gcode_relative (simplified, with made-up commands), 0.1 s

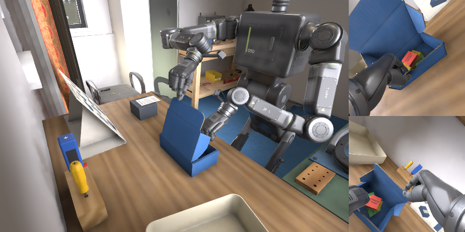R 499 -11 246, 26 8 -96, 91 30 28, 0, tips 14 43 124, 17 54 126, 7 44 71, -10 41 63, -21 39 57. L 431 71 56, 9 -1 -100, -99 13 -9, 0, tips 16 -45 123, 16 -55 125, 6 -45 63, -10 -43 56, -22 -42 50. Base. Camera 897 515 553, -50 -70 -51, -82 58 0

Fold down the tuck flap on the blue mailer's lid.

T1 G91 G1 X-8.2 Y0.2 Z-4.6 A0.2 B-0.5 C0.0 S0.0
